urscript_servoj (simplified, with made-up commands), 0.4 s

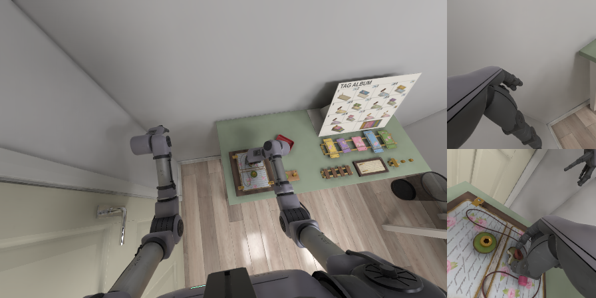R joints 9 6 81 42 -86 -84, 434 -210 46, 0 0 -100, 14 99 0, 13, tips 16 26 125, 22 65 125, 5 43 74, -11 40 66, -27 38 60. L joints 18 -5 90 -5 -71 0, 580 240 195, 0 0 -100, -100 0 0, 96, tips 15 12 123, 26 -105 124, 5 -106 125, -16 -106 122, -40 -102 103. Torso joints 703. Base. Camera 215 -9 906, 36 -6 -93, -15 -99 0
right: servoj([0.1619, 0.0999, 1.4118, 0.7393, -1.4961, -1.4674])
right: rq_move(220)
right: set_thumb([0.016, 0.026, 0.125])
right: set_index([0.022, 0.065, 0.125])
right: set_middle([0.005, 0.043, 0.074])
right: set_ring([-0.011, 0.040, 0.066])
right: set_little([-0.027, 0.038, 0.060])
left: servoj([0.3078, -0.0819, 1.5793, -0.0815, -1.2413, -0.0008])
left: rq_move(0)
left: set_thumb([0.015, 0.012, 0.123])
left: set_index([0.026, -0.105, 0.124])
left: set_middle([0.005, -0.106, 0.125])
left: set_ring([-0.016, -0.106, 0.122])
left: set_little([-0.040, -0.102, 0.103])
set_torso([0.703])
set_base([0.000, 0.000, 0.0000])

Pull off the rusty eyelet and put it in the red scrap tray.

right: servoj([0.1614, 0.0996, 1.4034, 0.7408, -1.4903, -1.4734])
right: rq_move(255)
right: set_thumb([0.015, 0.032, 0.125])
right: set_index([0.022, 0.059, 0.126])
right: set_middle([0.005, 0.044, 0.075])
right: set_ring([-0.011, 0.041, 0.066])
right: set_little([-0.027, 0.037, 0.060])
left: servoj([0.3079, -0.0810, 1.5810, -0.0810, -1.2431, -0.0010])
set_base([0.000, 0.000, 0.0001])
